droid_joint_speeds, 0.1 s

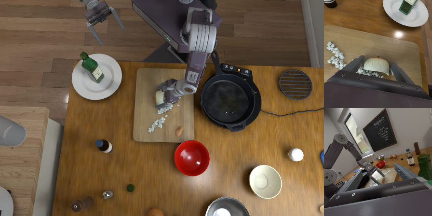R joints 23 34 131 78 89 27, 377 -45 281, 20 98 -7, 95 -21 -21, 110. L joints 39 41 131 80 33 16, 370 259 43, 35 -40 -85, -74 -67 1, 96. Torso joints 608. Camera 635 552 1224, -19 -19 -96, -73 69 1

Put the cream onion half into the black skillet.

[0.00, 0.00, 0.00, 0.00, 0.00, 0.00, 0.00, -0.01, 0.00, 0.00, 0.02, 0.00, 0.00, 0.13, 0.000]
